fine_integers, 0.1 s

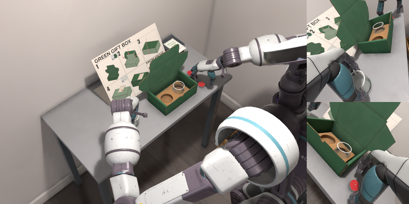R 571 -274 848, 3 1 -100, 95 31 3, 64, tips 21 16 153, 30 100 155, 6 101 154. L 633 170 867, 0 0 -100, -66 75 0, 54, tips 22 -20 153, 30 -94 155, 5 -94 155. Camera -141 754 2224, 45 -42 -79, -68 -74 0
57112,-27369,84761,18282,25329,418,6431,2144,1569,15321,2973,10020,15456,588,10061,15450,63258,16999,86709,11102,-29372,71,5373,2152,-1978,15321,2975,-9402,15463,524,-9381,15454

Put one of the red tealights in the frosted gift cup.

57078,-27397,84746,18288,25327,417,6419,2158,1630,15339,2972,9987,15451,585,10003,15402,62211,14975,91509,10973,-29420,71,3872,2238,-3386,15123,2930,-8453,15338,566,-8825,15330
